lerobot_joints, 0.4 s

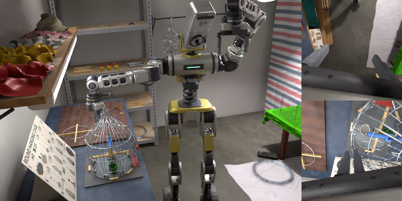R joints 98 0 94 82 -100 -86 -26, 405 -528 209, -1 -2 -100, 82 57 -2, 10. L joints 158 20 -126 75 -30 105 -138, 378 135 532, 0 0 -100, 0 100 0, 110. Torso joints 484. Base. Camera 1556 -231 791, -92 -2 -38, 0 100 -6
{"right_j1.pos": 98.4, "right_j2.pos": 0.2, "right_j3.pos": 94.3, "right_j4.pos": 81.8, "right_j5.pos": -99.6, "right_j6.pos": -86.2, "right_j7.pos": -26.2, "right_grip.pos": 9, "left_j1.pos": 158.3, "left_j2.pos": 20.1, "left_j3.pos": -126.5, "left_j4.pos": 75.0, "left_j5.pos": -30.3, "left_j6.pos": 105.1, "left_j7.pos": -138.4, "left_grip.pos": 100, "t1.pos": 484.3, "forward.pos": 0.0, "left.pos": 0.0, "turn_left.pos": 0.0}

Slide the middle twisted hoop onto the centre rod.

{"right_j1.pos": 99.2, "right_j2.pos": 0.3, "right_j3.pos": 93.4, "right_j4.pos": 82.2, "right_j5.pos": -100.2, "right_j6.pos": -87.1, "right_j7.pos": -26.1, "right_grip.pos": 8, "left_j1.pos": 158.3, "left_j2.pos": 20.1, "left_j3.pos": -126.5, "left_j4.pos": 75.0, "left_j5.pos": -30.3, "left_j6.pos": 105.1, "left_j7.pos": -138.4, "left_grip.pos": 100, "t1.pos": 484.3, "forward.pos": 0.0, "left.pos": 0.0, "turn_left.pos": 0.0}
